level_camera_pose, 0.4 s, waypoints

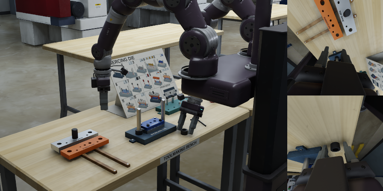R 183 716 1587, -31 89 -33, 72 0 -70, 52. L -162 551 1467, 0 100 1, -16 -1 99, 42. Base. Camera 736, 0 33 94, 100 0 0
R546679647469589467572500430052 L459638617500600501484499599042 B500500500

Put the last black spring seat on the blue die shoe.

R546679647469589467572500430020
